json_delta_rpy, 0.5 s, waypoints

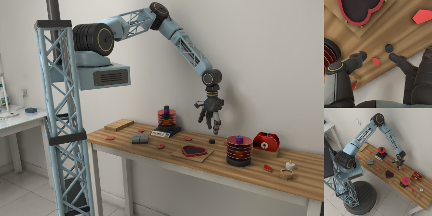R 664 -18 910, 4 1 -100, 23 97 2, 56, tips 0 -41 176, 30 118 163, 0 38 178, -30 124 157. Camera -195 -1181 1403, 42 87 -25, 90 -44 -3

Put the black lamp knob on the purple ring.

{"arm": {"position": {"x": 24.6, "y": 43.9, "z": -27.2}, "rotation": {"roll": -0.4, "pitch": 1.7, "yaw": 15.4}, "thumb": {"thumb_x": 0.0, "thumb_y": -0.3, "thumb_z": 0.0}, "index": {"index_x": 0.0, "index_y": 6.5, "index_z": -5.6}, "middle": {"middle_x": 0.0, "middle_y": 0.1, "middle_z": -0.1}, "ring": {"ring_x": 0.0, "ring_y": -0.6, "ring_z": 0.5}}}
